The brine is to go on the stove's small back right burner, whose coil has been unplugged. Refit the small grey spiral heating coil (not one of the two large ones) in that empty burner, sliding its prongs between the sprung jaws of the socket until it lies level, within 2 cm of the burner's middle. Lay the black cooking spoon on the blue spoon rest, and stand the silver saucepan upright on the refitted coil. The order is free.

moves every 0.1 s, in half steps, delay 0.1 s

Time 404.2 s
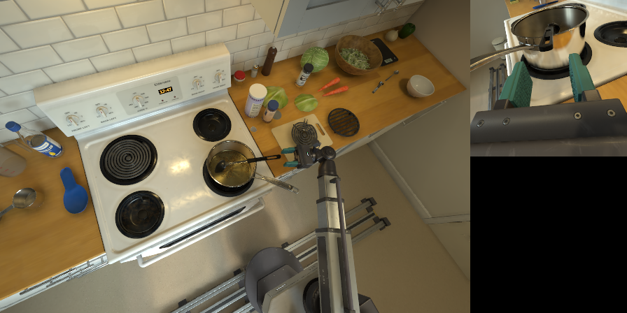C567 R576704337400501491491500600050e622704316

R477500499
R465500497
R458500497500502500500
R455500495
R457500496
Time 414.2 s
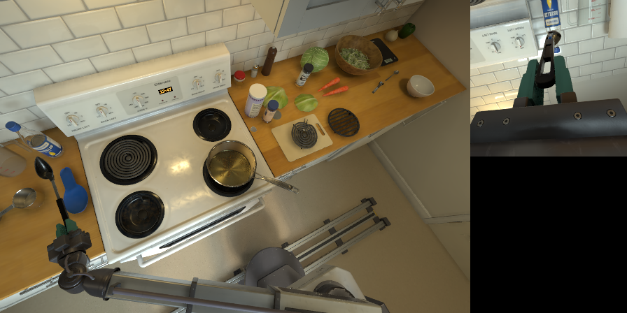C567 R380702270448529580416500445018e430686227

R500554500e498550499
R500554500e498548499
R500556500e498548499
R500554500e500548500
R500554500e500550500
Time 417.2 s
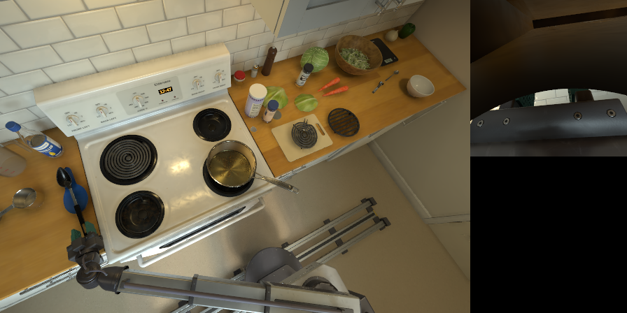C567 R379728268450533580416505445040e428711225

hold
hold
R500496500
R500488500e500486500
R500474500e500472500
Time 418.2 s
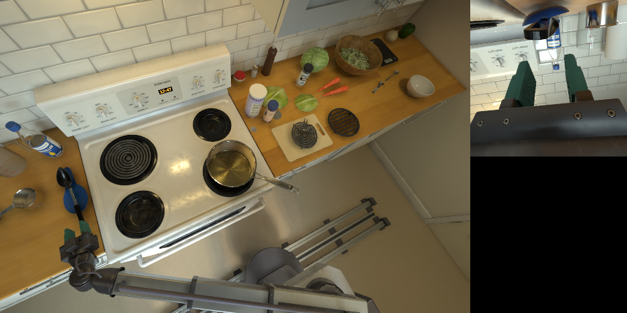C567 R379716268450532580416505446040e428702225

R500446500497500497500e500452500
R500444500e500450500
R500444500e500450500
R500444500e502452501
R500444500e502452501
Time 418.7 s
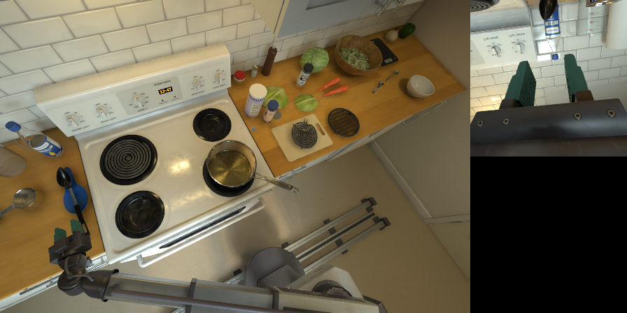C567 R379704268450532580416505446040e428689225

R500446500e502452501
R500446500e500450500
R500454500e499450502
R500464500e499460502
hold
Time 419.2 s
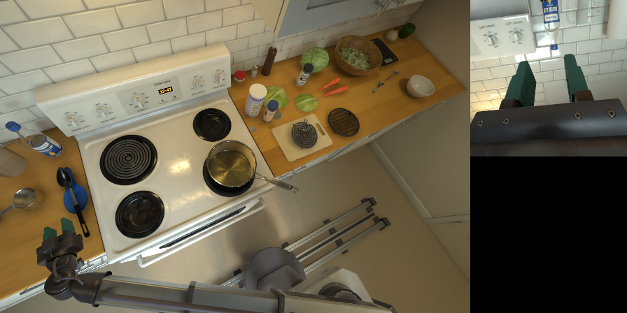C567 R379692268450534580416505445040e428677225

R500496500
hold
hold
hold
R523502524497508501530
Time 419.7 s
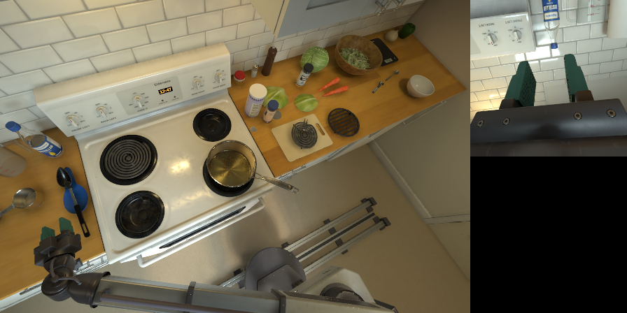C567 R379691268450534580416505445040e428674225

R549504549496516500500
R580508576494526500500
R595508586494532500500
R608510592493536502500
R613510589493536502500
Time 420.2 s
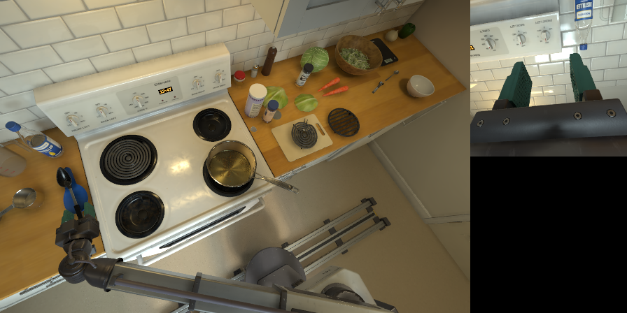C567 R395692283465537586408503461056e435674234

R617510584493538502500
R620510579493538502500
R621510575493538502500
R624508572494540500500
R629508565494540500500
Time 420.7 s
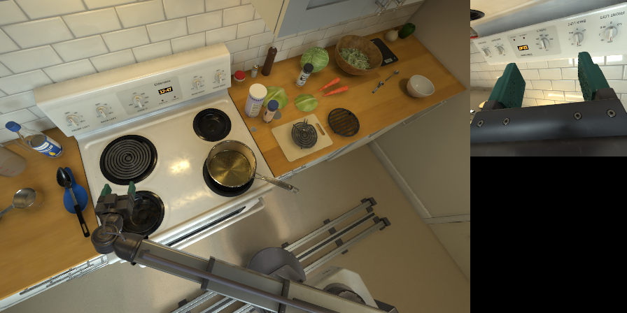C567 R423695303491542590400500490070e450674249

R633508561494542500500
R637508556495542502500
R637506551495542502500
R638506543496542500500
R638504537496542500500
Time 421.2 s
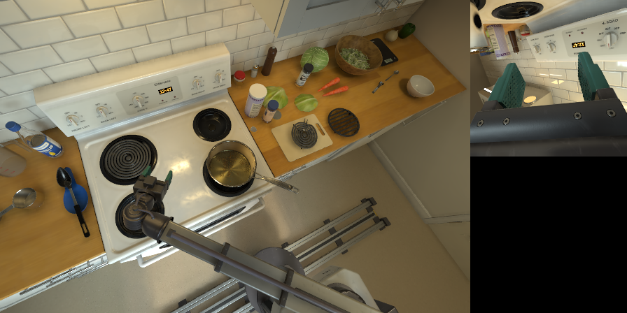C567 R452696316518545587402499521070e466674263

R643504530496544500500
R641504525498544499500
R644504517498544499500
R639504511498544499500
R614500506498536499500
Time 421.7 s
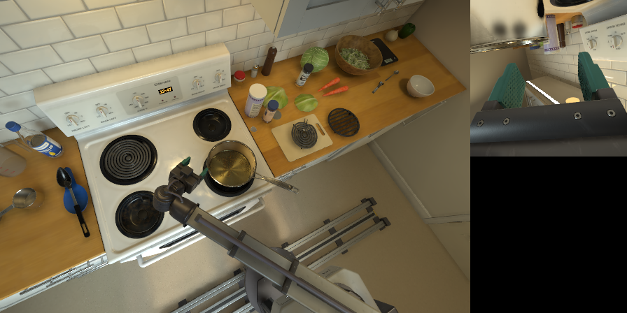C567 R489698323549548573417499556070e485674274

R577500502498526499500
R539500498498514499500
hold
R502498501500502500500
hold
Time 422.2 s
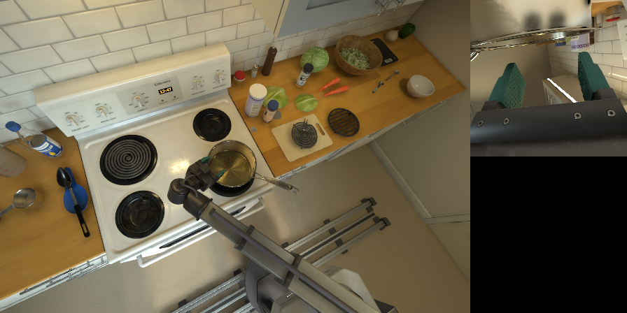C567 R503698323560548564427500568070e495674278

hold
B500498500
B500492500
B500481500
B500470500
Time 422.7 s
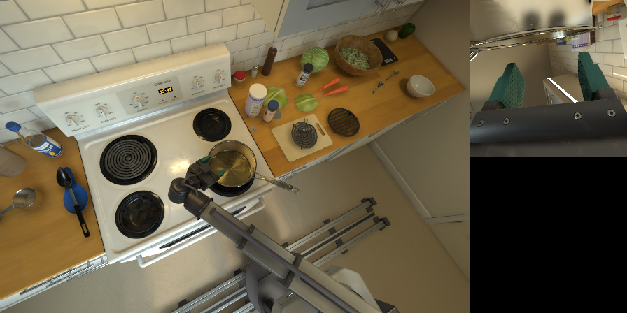C567 R505698324560548564427500569070e495674279

B500460500
B500452500
B500444500
B500439500
B500434500
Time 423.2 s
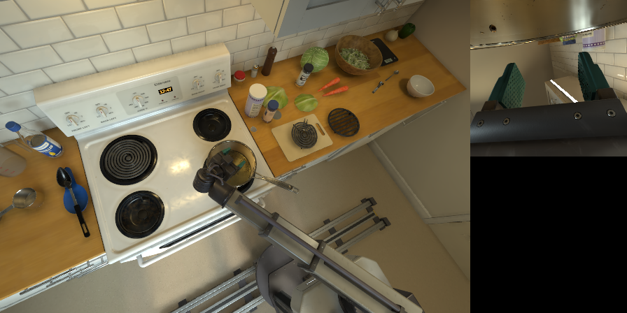C567 R526698334560548564427500569070e515674288

B500430500
B500429500
B500429500
B500430500
B501432500
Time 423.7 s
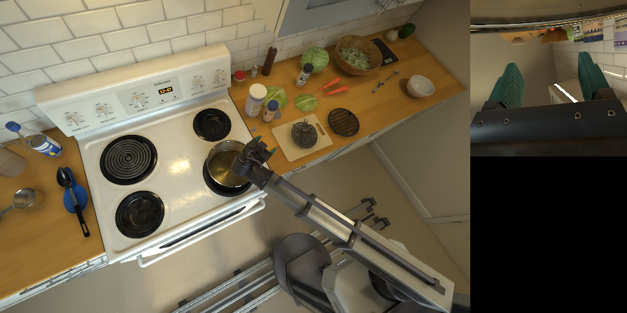C567 R559698350560548564427500569070e547674303

B501437500
R498500499 B500443499
B499451500
B500458500
B501467500
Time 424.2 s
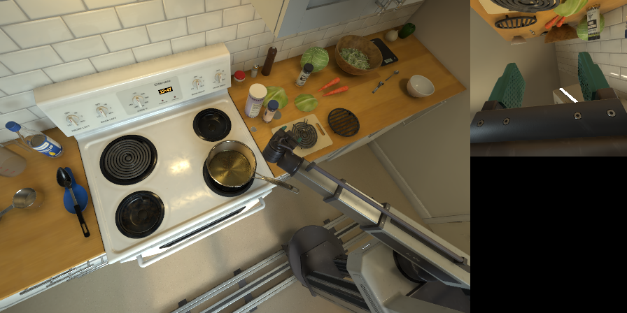C567 R587698362560548564427500569070e576674316

B500477500
B500488500
hold
hold
hold
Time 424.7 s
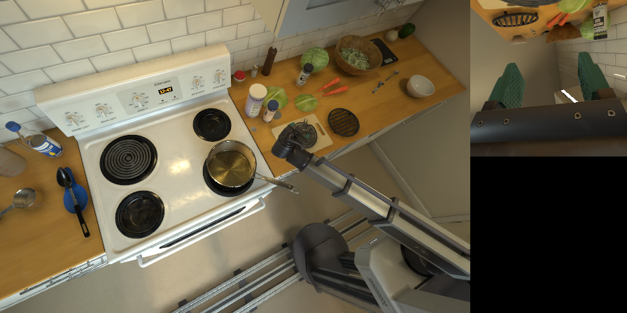C567 R594698366560548564427500569070e585674321

hold
hold
hold
hold
R503490503515508506500
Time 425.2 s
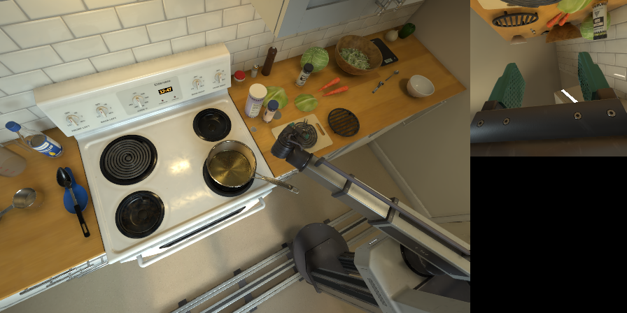C567 R594698366560548564427500569070e585674321

R507480509533516515500
R510468513551524524500
R512462513562526528500
R510456513569526533500
R508454512570524534500
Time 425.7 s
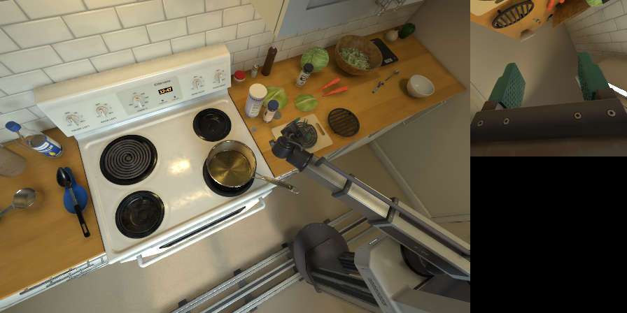C567 R596691368564535568442464573070e585674321

R507452509572520535500
R508452507572516535500
R505452504572512535500
R504450501573510537500
R503450499575506538500
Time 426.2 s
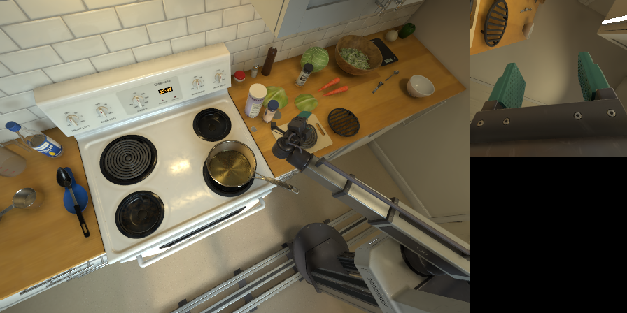C567 R597680370567512573471414541070e586674320

R502452494572502537500
R502460494557500529500
R500472494540498518500
R501484498520498508500
R501494498507500503500
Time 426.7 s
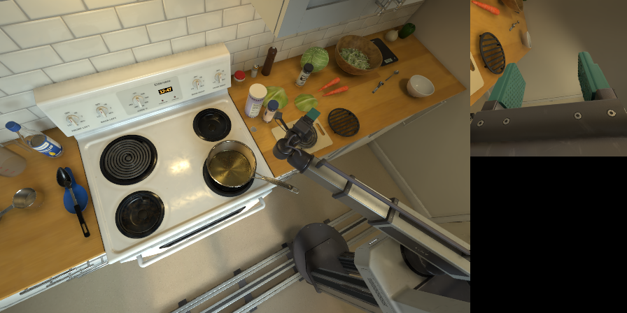C567 R598671369567494574495400496070e586674319

hold
R500500500500500500500
hold
R500502500
R500512500e500512500
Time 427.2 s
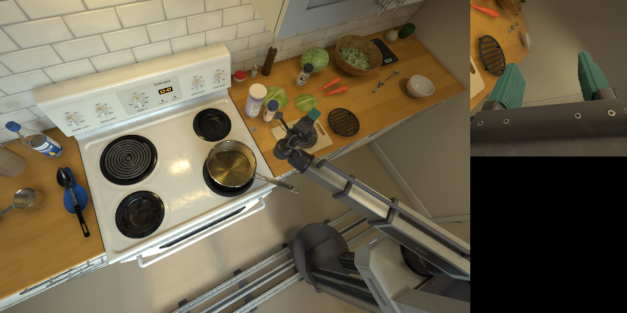C567 R598671369567493574495400495070e586674319

R500526500e500526500
R500540500e500542500
R500550500e500546500
R500562500e500550500
R500562500e500550500
